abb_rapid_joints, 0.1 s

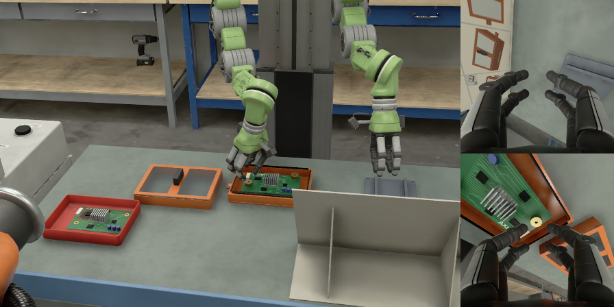R joints -22 9 36 58 55 -153 120, 491 -71 72, -14 -21 -97, 80 -60 2, 29, tips 19 -22 146, 18 23 147, -18 22 147, -18 -22 146. L joints 13 -30 88 45 30 -98 29, 549 302 140, 37 8 -93, -91 -18 -37, 27, tips 18 21 146, 18 -21 147, -18 -21 147, -18 21 146. Torso joints 806. Base. Camera 1821 212 917, -84 -20 -50, -21 98 -5
T_ROB_R: MoveAbsJ [-22.0,9.3,35.9,57.7,54.8,-152.6,120.1], vmax, fine, tool0;
T_ROB_R: g_MoveTo 28.7;
T_ROB_R: Set_thumb [18.6,-22.0,146.4];
T_ROB_R: Set_index [18.4,22.7,146.9];
T_ROB_R: Set_middle [-18.4,22.3,146.6];
T_ROB_R: Set_ring [-18.4,-22.0,146.3];
T_ROB_L: MoveAbsJ [12.5,-29.6,87.9,45.3,29.8,-97.8,28.5], vmax, fine, tool0;
T_ROB_L: g_MoveTo 26.7;
T_ROB_L: Set_thumb [18.3,21.3,146.2];
T_ROB_L: Set_index [18.4,-21.5,146.6];
T_ROB_L: Set_middle [-18.4,-21.5,146.5];
T_ROB_L: Set_ring [-18.4,21.3,146.4];
Set_torso [805.6];
Set_base [0.0,0.0,0.0];

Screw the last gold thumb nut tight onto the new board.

T_ROB_R: MoveAbsJ [-24.8,10.9,28.4,64.2,46.4,-150.4,96.9], vmax, fine, tool0;
T_ROB_R: g_MoveTo 29.0;
T_ROB_R: Set_thumb [18.6,-22.1,146.4];
T_ROB_R: Set_index [18.4,23.0,146.8];
T_ROB_R: Set_middle [-18.4,21.6,146.0];
T_ROB_R: Set_ring [-18.4,-22.3,146.4];
T_ROB_L: g_MoveTo 26.8;
T_ROB_L: Set_thumb [18.4,20.7,145.8];
T_ROB_L: Set_index [18.4,-21.4,146.7];
T_ROB_L: Set_middle [-18.4,-21.8,146.6];
T_ROB_L: Set_ring [-18.4,21.6,146.5];
Set_base [0.0,0.1,0.0];
